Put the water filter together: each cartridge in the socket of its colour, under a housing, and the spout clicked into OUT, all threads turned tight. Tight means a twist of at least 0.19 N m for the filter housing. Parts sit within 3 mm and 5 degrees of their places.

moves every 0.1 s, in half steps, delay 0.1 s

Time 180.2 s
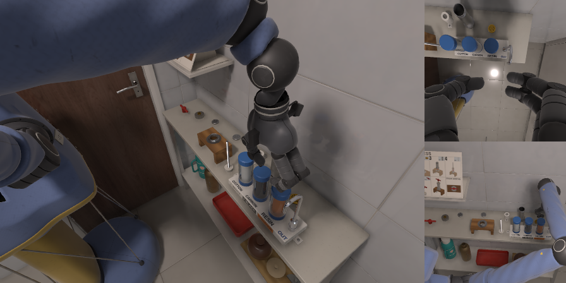C540 R524598334507600506553501415040t500468659i515530660m485531660e424500270

hold
hold
hold
hold
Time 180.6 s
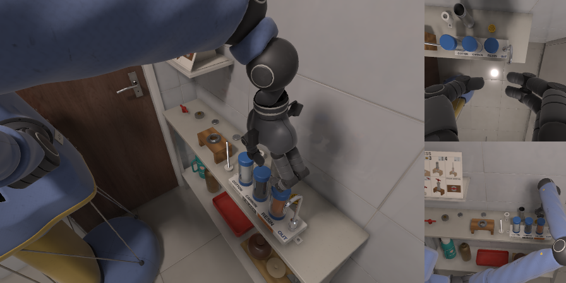C540 R524598334507600506553501415040t500468659i515530660m485531660e424499270

hold
hold
hold
hold
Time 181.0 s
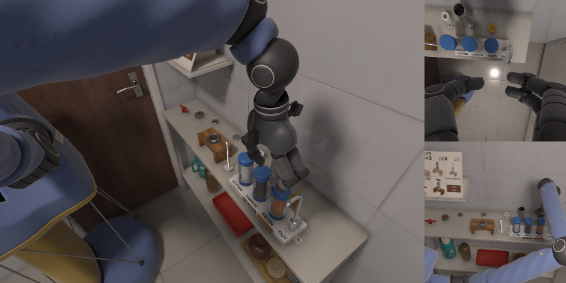C540 R524598334507600506553501415040t500468659i515530660m485531660e424500270

hold
hold
hold
hold
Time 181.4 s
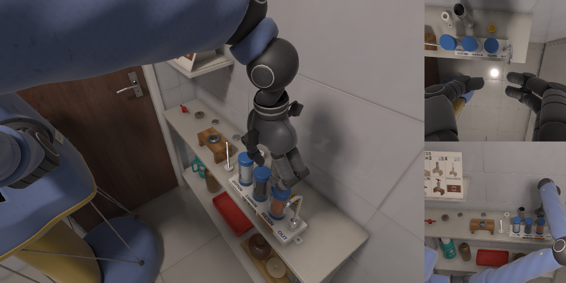C540 R524598334507600506553501415040t500468659i515530660m485531660e424500270

done
